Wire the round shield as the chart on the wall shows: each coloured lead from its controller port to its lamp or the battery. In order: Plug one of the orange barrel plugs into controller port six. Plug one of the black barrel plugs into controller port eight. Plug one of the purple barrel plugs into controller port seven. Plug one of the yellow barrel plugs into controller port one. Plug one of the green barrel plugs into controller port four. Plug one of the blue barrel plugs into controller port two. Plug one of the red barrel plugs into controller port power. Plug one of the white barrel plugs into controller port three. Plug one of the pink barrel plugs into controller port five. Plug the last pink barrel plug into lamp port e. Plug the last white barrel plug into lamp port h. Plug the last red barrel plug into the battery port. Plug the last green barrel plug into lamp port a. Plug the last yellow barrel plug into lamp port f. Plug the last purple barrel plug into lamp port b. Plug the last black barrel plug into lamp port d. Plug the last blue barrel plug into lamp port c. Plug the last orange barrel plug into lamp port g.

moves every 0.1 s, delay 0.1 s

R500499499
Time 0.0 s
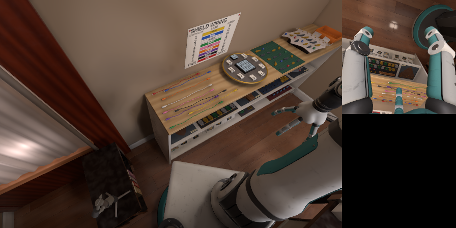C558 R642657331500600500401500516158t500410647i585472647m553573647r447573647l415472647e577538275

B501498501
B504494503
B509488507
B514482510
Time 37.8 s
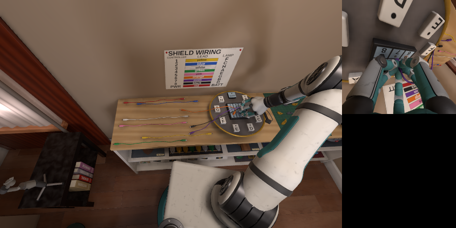C558 R609695375451585521424447537005t500490643i510497643m508508643r493508643l491497643e596566308

R499510499
R499510499
R499510499
hold
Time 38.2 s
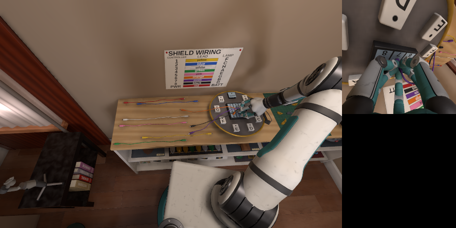C558 R609696375451585522424447537006t500490643i510497642m508509643r493509643l491498642e597567309

hold
hold
hold
hold
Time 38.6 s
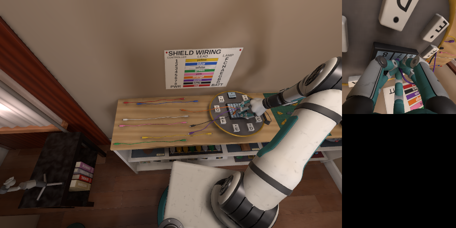C558 R609697375452585522424447537005t500490643i510497643m508509643r493508643l491498642e597568310

hold
hold
hold
hold
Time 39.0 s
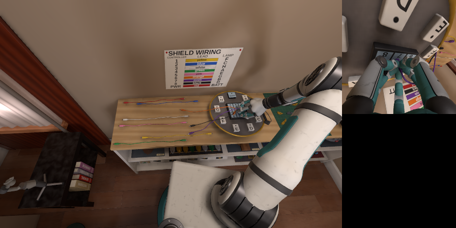C558 R609697375452585522424447537005t500490643i510497643m508509643r493509643l491497642e597568310

hold
R499503499t500518487m482477477l525508479
R499501499t500515490i478507484m484480482r514481483l521506484
Rt500503497i492502495m493493494r506493494l507502495
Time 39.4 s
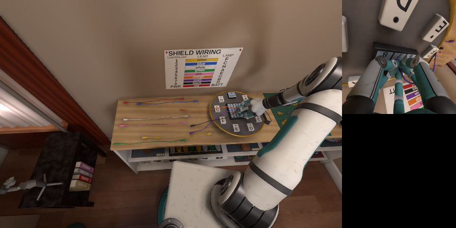C558 R609697375451585521424447537005t500490643i510497643m508508643r493508643l491497643e597568309

R499501499t500492502i506498502m502505501r497505502l493497502
Rt500489503i510497504m505509503r494509504l489496504
Rt500489504i511496504m505509503r494510504l488496504
Rt500495502i508497503m504507503r494509504l488495505
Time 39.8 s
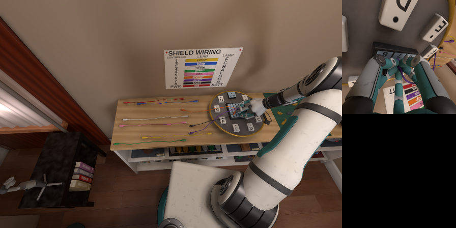C558 R609697375452585521424447537014t500484645i514496644m509512644r491511644l488497643e597567309

R499498499t500498501i504499501m502503501r496509503l487493505
R503485498t500497500i503499500m502502500r496509502l486492504
R507469496500500499500t500499500i501500500m500501500l488492504
R509456495497500493500t500497500i503499500m502502500r497507501l488492502
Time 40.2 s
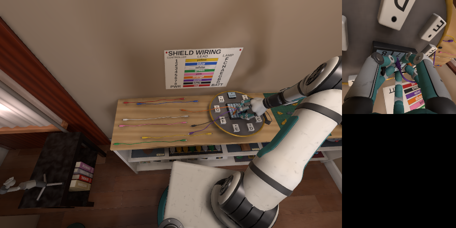C558 R609695374452585521424447537030t500478647i521493647m513518647r486519647l478495646e596566308

R506453493494499486500t500499500i501500500m501501500r500499499l499499500
R487463490493497480500m501501500r501497499l504502499
R466477485493494478500t500501500i499500500m499500500r502496499l506503498
R452490481496491481500t500502499i498501499m499499499r502498499
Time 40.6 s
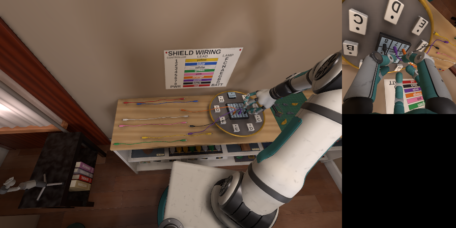C558 R610678371468594515415465539035t500476647i523493647m514520647r484523647l471489648e585552300

R447498479499490486500t500502500i498500500m499499500r501498500l503502499
R446501477499490489500t500502499i498501499m499498499r501498499l503502499
R446502477499490490500t500504498i494502497m496495497r504494497l507503497
R446503478498490491500t500501500i499500500m499499500r502498500l502501500
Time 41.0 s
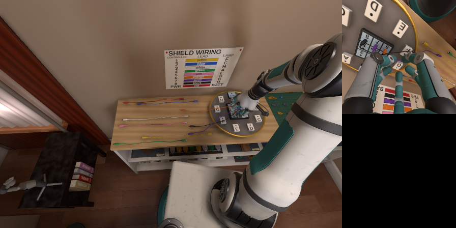C558 R590676363490599508405488528031t500478647i521493646m513519646r486520647l476492646e568541291

R448505478498490491500i499500500m500499500r501499500l501500500
R454516480498489490500t500505498i494502497m497495497r504495497l506502497
R462528483498489490500t500500501i501500501m500500501r500500501l501500501
R471538488497490491500t500503499i497501499m498497499r502496499l504501499
